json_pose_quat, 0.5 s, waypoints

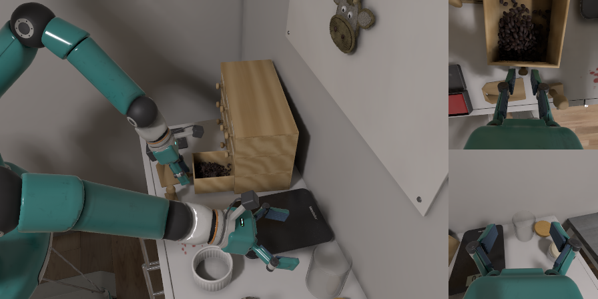R 731 -301 179, 93 -19 -31, -20 -98 0, 96. L 578 50 36, 34 -4 -94, -13 -99 0, 30. Camera 497 -694 828, 18 70 -69, 97 -25 0
{"right": {"position": [0.731, -0.301, 0.179], "rotation": [0.060, 0.806, -0.082, 0.583], "gripper": 0.096}, "left": {"position": [0.578, 0.050, 0.036], "rotation": [0.011, 0.982, -0.066, 0.175], "gripper": 0.030}}

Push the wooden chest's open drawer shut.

{"right": {"rotation": [0.061, 0.805, -0.081, 0.584]}, "left": {"position": [0.615, 0.046, 0.036], "rotation": [0.011, 0.982, -0.066, 0.178]}}
